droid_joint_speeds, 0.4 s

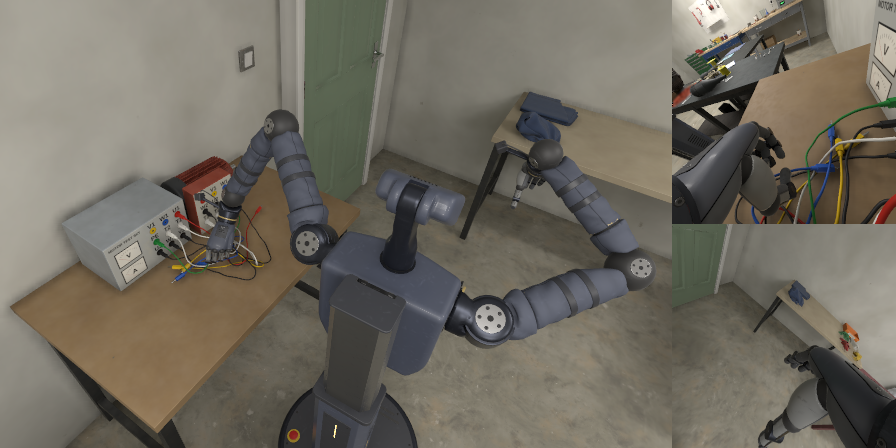R joints 119 47 -78 106 -94 97 -122, 506 -186 397, 0 0 -100, 100 0 0, 96, tips 15 -12 123, 21 106 124, 4 106 125, -13 107 122, -28 104 102. L joints 140 38 115 112 -20 38 -28, 57 600 69, -9 19 -98, 92 39 -1, 6, tips 18 -32 106, 18 -62 108, 6 -43 74, -10 -40 66, -21 -39 59. Torso joints 657. Base. Camera -583 -149 1107, 66 32 -68, 49 -87 7

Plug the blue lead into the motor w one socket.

[0.00, 0.00, 0.00, 0.00, 0.00, 0.00, 0.00, 0.00, 0.000, 0.000, 0.000, 0.000, 0.000, 0.000, 0.000, 0.000, 0.000, 0.000, 0.000, 0.000, 0.000, 0.000, 0.000, -0.08, 0.05, 0.06, -0.01, -0.02, -0.08, 0.02, 0.94, 0.000, 0.000, 0.000, 0.000, 0.000, 0.000, 0.000, 0.000, 0.000, 0.000, 0.000, 0.000, 0.000, 0.000, 0.000, 0.000, 0.000, 0.000, 0.000]
